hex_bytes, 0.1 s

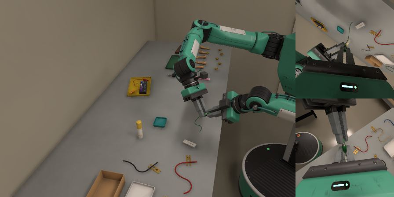R 187 642 835, 32 76 -56, -71 -20 -67, 13. L 213 626 814, -63 60 48, -22 46 -86, 9. Camera 832, -4 55 83, 100 7 0

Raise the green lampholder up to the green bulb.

800800800800800800FFD8008018008137F6AC2FF3
